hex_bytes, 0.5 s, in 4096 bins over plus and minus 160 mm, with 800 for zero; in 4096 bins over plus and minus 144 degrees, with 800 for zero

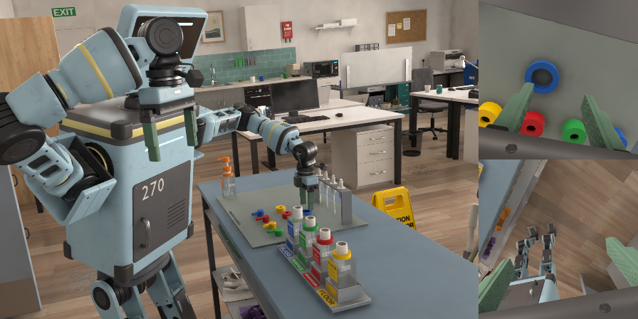R -143 180 826, 0 100 0, -49 0 -87, 110. L 209 606 1561, -1 100 0, 28 0 -96, 58. Base. Camera 1515, -2 25 97, 100 9 0

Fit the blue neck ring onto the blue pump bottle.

80080080080080080000082870389C800800800795800800800
